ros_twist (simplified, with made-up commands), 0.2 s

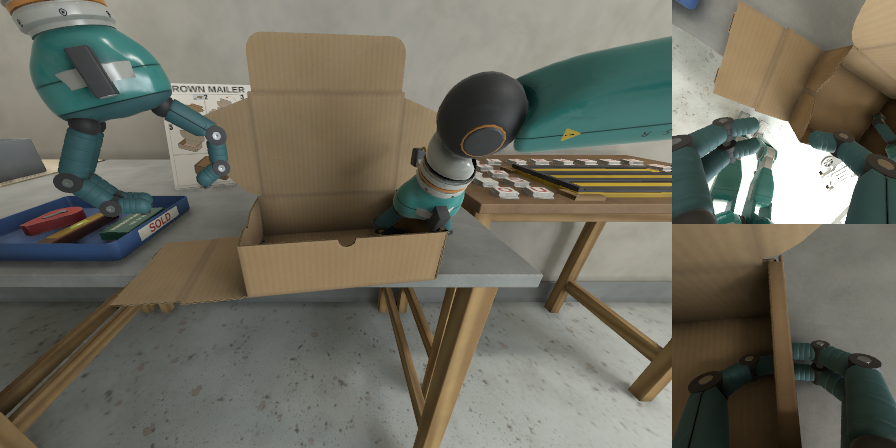R 571 -117 11, 55 5 -84, 10 -99 0, 4, tips 0 -10 128, 12 11 130, -12 12 129. L 452 172 125, 12 -21 -97, 49 -84 24, 47, tips 0 33 129, 12 -32 131, -12 -31 130. Base. Head 0 26. Camera 195 1 220, 90 0 -44, 0 -100 0

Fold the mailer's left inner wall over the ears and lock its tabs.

right_twist: {linear: {x: 0.000, y: 0.000, z: 0.000}, angular: {x: 0.00, y: 0.00, z: 0.00}}
right_gripper: {position: 0.000}
right_thumb: {thumb_x: 0.000, thumb_y: 0.000, thumb_z: 0.000}
right_index: {index_x: 0.000, index_y: 0.000, index_z: 0.000}
right_middle: {middle_x: 0.000, middle_y: 0.000, middle_z: 0.000}
left_twist: {linear: {x: 0.001, y: 0.041, z: 0.013}, angular: {x: -0.11, y: 0.03, z: 0.42}}
left_gripper: {position: 0.047}
left_thumb: {thumb_x: 0.000, thumb_y: 0.000, thumb_z: 0.000}
left_index: {index_x: 0.000, index_y: 0.000, index_z: 0.000}
left_middle: {middle_x: 0.000, middle_y: 0.000, middle_z: 0.000}
cmd_vel: {linear: {x: 0.000, y: 0.000}, angular: {z: 0.00}}
head: {pan: 0.00, tilt: 0.00}
